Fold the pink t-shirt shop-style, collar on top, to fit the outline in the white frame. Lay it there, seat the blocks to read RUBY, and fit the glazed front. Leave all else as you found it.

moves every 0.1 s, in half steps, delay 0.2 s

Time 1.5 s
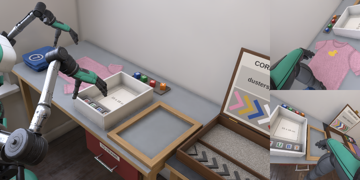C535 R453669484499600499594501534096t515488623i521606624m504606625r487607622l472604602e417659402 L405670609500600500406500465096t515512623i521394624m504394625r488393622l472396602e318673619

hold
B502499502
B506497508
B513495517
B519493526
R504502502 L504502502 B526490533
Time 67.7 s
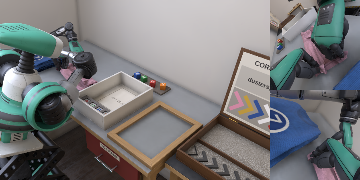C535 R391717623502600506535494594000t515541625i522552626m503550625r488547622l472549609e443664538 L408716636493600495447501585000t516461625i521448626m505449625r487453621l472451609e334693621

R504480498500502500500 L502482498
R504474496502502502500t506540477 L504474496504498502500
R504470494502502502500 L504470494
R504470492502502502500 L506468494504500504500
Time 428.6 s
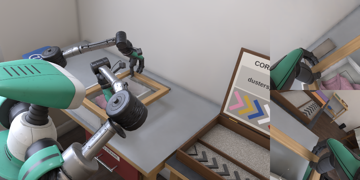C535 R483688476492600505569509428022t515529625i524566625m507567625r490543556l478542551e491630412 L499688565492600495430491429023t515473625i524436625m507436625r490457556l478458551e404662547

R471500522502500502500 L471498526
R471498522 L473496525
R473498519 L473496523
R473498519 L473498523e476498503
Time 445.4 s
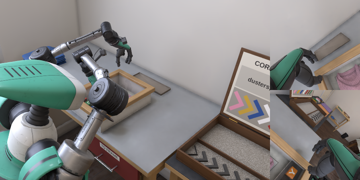C535 R473680488500600501583501444047t515516624i524577625m506578625r490540567l479539560e479627422 L483680579496600496430494429047t515484624i524422626m507422625r490460566l478461559e390663549

R539480476498474494500 L448466507506500496500
R541482474498472494500 L448470507
R541484474498472494500 L448476507504500498500
R541486474498472496500 L450482505502500498500
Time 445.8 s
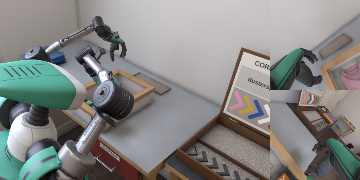C535 R480675483503600499592497460047t515516624i524577625m506578625r490540567l479539560e485625413 L474673580499600499430499429047t515484624i524422626m507422625r490460566l478461559e382663549

R541490476500472496500e523494447 L452486504
R541490474500472496500 L452488504
R541490474500474494500 L452488502
R539492474500474496500 L450488503
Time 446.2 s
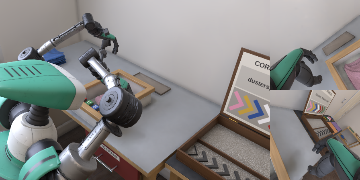C535 R488673478505600499598494480047t515516624i524577625m506578625r490540567l479539560e490624402 L464669581500600500430500429047t515484624i524422626m507422625r490460566l478461559e375664549

R541494476500474496500 L450490503
R541494474500474496500 L450492503
R541494474500474496500 L452492502
R541494474502476496500 L452492502
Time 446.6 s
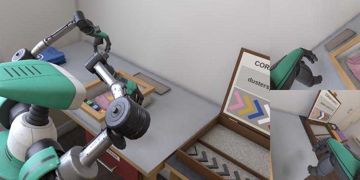C535 R497672473508600500600492498047t515516624i524577625m506578625r490540567l479539560e495626391 L454668582500600500430500429047t515484624i524422626m507422625r490460566l478461559e368666548

R541494476502476496500 L452494500
R539494476500478496500 L454496500
R537496478500480496500 L456496500
R535498478500480496500 L458496502
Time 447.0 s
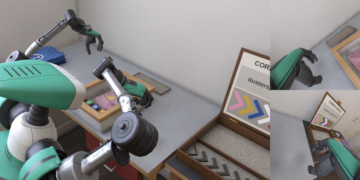C535 R505671468511599503598489516047t515516624i524577625m506578625r490540567l479539560e499630380 L445666582500600500430501429047t515484624i524422626m507422625r490460566l478461559e361668546

R533498480500482496500 L460498500
R529498480500484498500 L464498500
R527498483500486498500e514530467 L468498500
R521498487502490498500e513528477 L476498499
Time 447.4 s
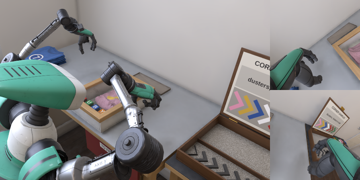C535 R512670464513599504595487529047t515516624i524577625m506578625r490540567l479539560e501635371 L436666582500600500430500429047t515484624i524422626m507422625r490460566l478461559e356670544

Re507516490
L496500500
hold
hold
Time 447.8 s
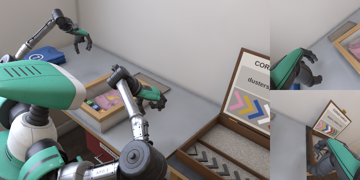C535 R515670462513599505593486534047t515516624i524577625m506578625r490540567l479539560e503638368 L433666582500600500430500429047t515484624i524422626m507422625r490460566l478461559e354671543

hold
hold
hold
hold
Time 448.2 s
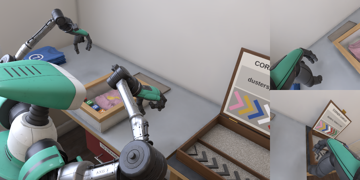C535 R515670462513599505593486534047t515516624i524577625m506578625r490540567l479539560e503638368 L432666582500600500430500429047t515484624i524422626m507422625r490460566l478461559e354671543

hold
hold
hold
hold
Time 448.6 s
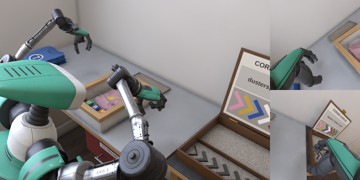C535 R515670462513599505593486534047t515516624i524577625m506578625r490540567l479539560e503638368 L432666582500600500430500429047t515484624i524422626m507422625r490460566l478461559e354671543

hold
hold
hold
hold
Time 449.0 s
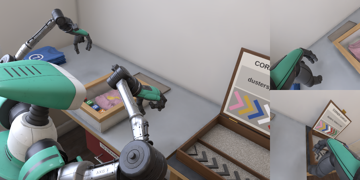C535 R515670462513599505593486534047t515516624i524577625m506578625r490540567l479539560e503638368 L432666582500600500430500429047t515484624i524422626m507422625r490460566l478461559e354671543

done
